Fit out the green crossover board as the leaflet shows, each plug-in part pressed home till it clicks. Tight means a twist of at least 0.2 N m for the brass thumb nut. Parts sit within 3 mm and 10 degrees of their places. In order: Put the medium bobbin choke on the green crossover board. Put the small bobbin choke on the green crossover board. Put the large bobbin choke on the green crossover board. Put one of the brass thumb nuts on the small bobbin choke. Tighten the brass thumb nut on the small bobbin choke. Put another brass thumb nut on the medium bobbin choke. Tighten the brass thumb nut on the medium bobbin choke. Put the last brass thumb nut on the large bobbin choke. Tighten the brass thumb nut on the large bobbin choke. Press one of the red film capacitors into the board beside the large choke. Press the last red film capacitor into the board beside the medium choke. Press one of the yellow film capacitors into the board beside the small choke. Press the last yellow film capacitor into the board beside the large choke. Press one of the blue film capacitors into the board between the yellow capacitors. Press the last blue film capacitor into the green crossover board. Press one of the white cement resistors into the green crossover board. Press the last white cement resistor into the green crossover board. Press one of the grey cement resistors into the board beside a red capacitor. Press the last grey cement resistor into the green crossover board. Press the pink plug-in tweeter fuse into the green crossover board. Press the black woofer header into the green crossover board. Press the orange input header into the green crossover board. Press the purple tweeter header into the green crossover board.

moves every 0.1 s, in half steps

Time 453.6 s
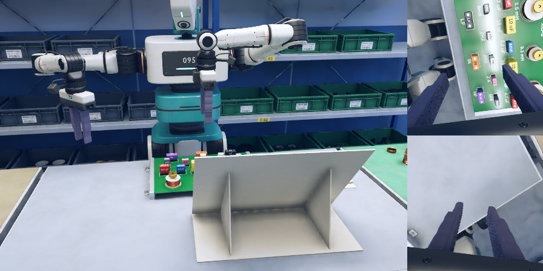C523 R395621515500600500418500558040e346566571 L502605530500600500514500401090e575535544

hold
hold
hold
hold
hold
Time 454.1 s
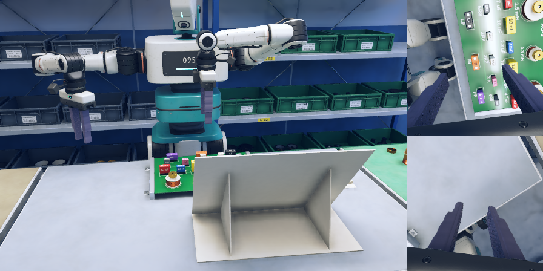C523 R395621515500600500418500558040e347566571 L502605530500600500514500401090e575535544

done
